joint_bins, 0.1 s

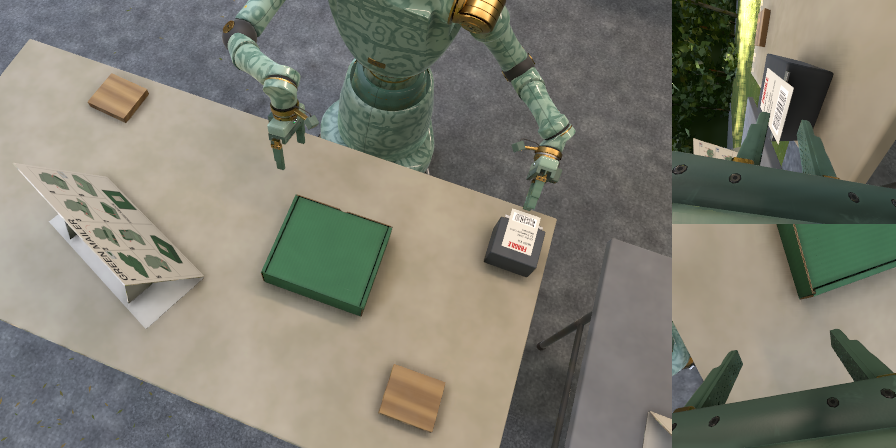R joints 83 16 -57 90 100 -121 9, 606 -44 882, 25 19 -95, 97 1 25, 100. L joints -11 24 52 114 87 -56 -108, 431 568 824, 93 9 -34, -34 -4 -94, 33. Torso joints 195. Base. Camera 1245 391 2140, -37 -17 -91, -45 89 1

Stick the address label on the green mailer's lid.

128 128 128 128 128 128 128 233 133 130 124 124 124 129 129 76 128 128 128 128
